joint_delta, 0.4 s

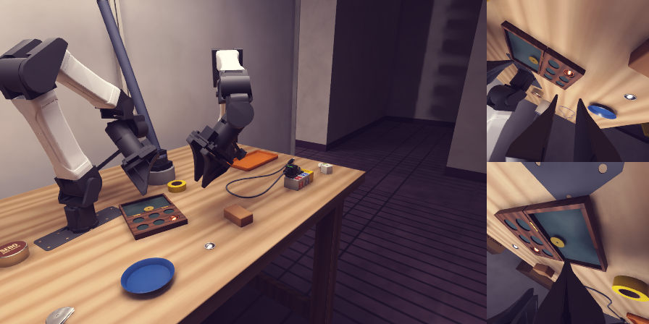R joints 105 -16 141 62 130 47, 111 -156 48, 65 8 -76, -67 53 -52, 0. L joints 50 34 71 58 49 -41, 280 -105 96, -37 -59 -72, 93 -22 -29, 27. Camera 742 -615 383, -52 79 -33, 84 55 -2

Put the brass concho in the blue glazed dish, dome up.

R316558406553375495500 L423289674521621501501
